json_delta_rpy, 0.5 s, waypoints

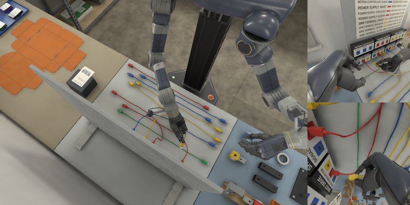R 517 167 96, 56 82 -13, -17 -4 -99, 1, tips 10 35 124, 17 57 126, 7 45 63, -10 43 56, -22 41 51. L 424 374 271, -3 -61 -79, -95 26 -16, 12, tips 15 -28 124, 15 -66 125, 7 -44 74, -10 -40 66, -21 -39 60. Base. Camera 739 180 1056, -31 -23 -92, -54 84 -3

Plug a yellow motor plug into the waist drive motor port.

{"right": {"position": {"x": 58.8, "y": -2.9, "z": -22.0}, "rotation": {"roll": 3.8, "pitch": 2.9, "yaw": -2.9}, "grip": 0.00, "thumb": {"thumb_x": 5.2, "thumb_y": 17.8, "thumb_z": -5.7}, "index": {"index_x": 3.1, "index_y": -19.3, "index_z": -7.7}, "middle": {"middle_x": 0.0, "middle_y": -0.4, "middle_z": 0.2}, "ring": {"ring_x": -0.4, "ring_y": -0.4, "ring_z": -0.6}, "little": {"little_x": 0.4, "little_y": 0.0, "little_z": 0.0}}, "left": {"position": {"x": -0.2, "y": 0.1, "z": 0.2}, "rotation": {"roll": -0.4, "pitch": 0.4, "yaw": 0.2}, "thumb": {"thumb_x": 0.1, "thumb_y": 0.8, "thumb_z": -0.2}, "index": {"index_x": -0.1, "index_y": 0.3, "index_z": 0.0}, "middle": {"middle_x": 0.0, "middle_y": 0.0, "middle_z": 0.1}, "little": {"little_x": 0.1, "little_y": 0.4, "little_z": 0.2}}, "base": {"forward": -0.4, "left": 0.3, "turn_left": 0.0}}
